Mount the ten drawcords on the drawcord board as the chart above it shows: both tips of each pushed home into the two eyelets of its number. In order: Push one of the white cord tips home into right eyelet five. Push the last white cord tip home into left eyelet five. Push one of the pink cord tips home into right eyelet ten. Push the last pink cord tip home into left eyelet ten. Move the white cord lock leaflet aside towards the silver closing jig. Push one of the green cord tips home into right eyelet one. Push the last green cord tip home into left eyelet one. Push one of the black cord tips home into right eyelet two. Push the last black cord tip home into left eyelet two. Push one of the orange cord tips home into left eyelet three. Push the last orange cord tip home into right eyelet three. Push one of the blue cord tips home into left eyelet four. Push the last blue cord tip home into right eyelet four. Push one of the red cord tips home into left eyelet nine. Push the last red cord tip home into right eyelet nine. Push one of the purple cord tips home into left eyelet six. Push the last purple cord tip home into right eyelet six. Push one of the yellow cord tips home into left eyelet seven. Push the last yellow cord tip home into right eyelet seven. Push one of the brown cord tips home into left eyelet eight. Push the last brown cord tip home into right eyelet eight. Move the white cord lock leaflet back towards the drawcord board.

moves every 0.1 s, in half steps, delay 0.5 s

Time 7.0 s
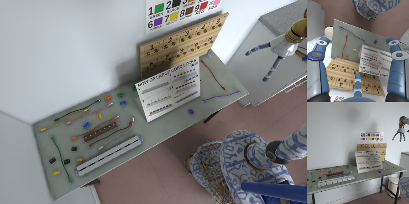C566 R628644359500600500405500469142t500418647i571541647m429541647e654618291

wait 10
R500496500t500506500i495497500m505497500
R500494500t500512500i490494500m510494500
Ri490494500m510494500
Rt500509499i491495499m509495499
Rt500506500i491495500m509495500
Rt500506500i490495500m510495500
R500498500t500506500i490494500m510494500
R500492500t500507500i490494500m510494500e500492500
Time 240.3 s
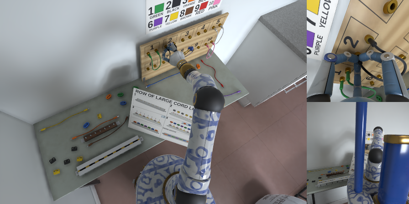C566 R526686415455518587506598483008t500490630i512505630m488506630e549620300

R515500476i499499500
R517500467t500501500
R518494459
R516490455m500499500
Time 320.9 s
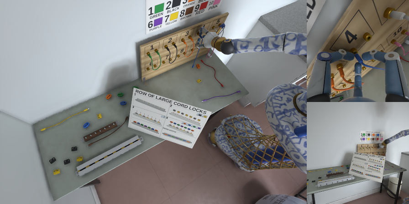C566 R579688440466547582542585469022t500482632i517510632m484510632e662617356

Rt500504500i496498500m504498500
Ri496497500m504498500
Rt500504500i501500500m501500500
Rt500501498i497498497m504498497
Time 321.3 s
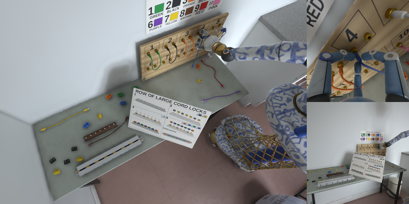C566 R579688440463538585538589477015t500486632i514508632m486508633e660618351

Rt500507495i489494492m511494491
Rt500511491i482490486m517490485
R500500500t500513490i482490485m518490484
Ri483491486m517491485
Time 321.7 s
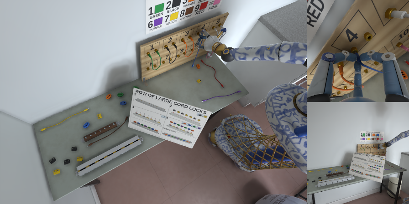C566 R579688440463538585538589477010t500489633i512507633m489506633e660618351

Rm517492486
Rt500513490i482490485m518491485
hold
hold
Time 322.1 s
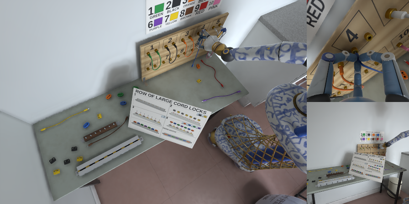C566 R579688440463538585538590477007t500489632i511506631m490504631e660619351

R500502502
R499502504498500498500
R496502511
R494502515498500498500
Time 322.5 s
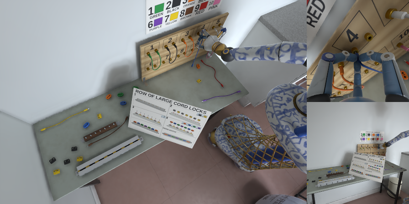C566 R579688440463538585538590477007t500489632i511505631m490504631e660619351

R492502517
R493502521
R493504521
R493504519
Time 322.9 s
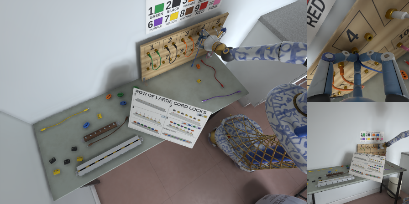C566 R579688440463538585539589477007t500489631i511506631m490504631e660619351

hold
hold
Rt500510494i486492490m514493490
R496504515t500503498i495497497m505497497
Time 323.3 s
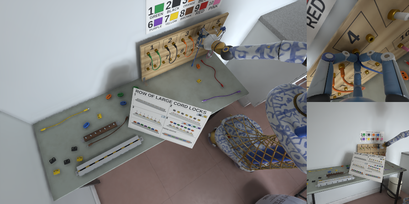C566 R578688442463539584539589476007t500490631i511506631m490505631e660619353

R497504510t500499500i500500501m500500501
R499504508t500498500i501500500m499500500
R501504504t500497500i501501500m499501500
R504504497t500497501i501501500m498502500
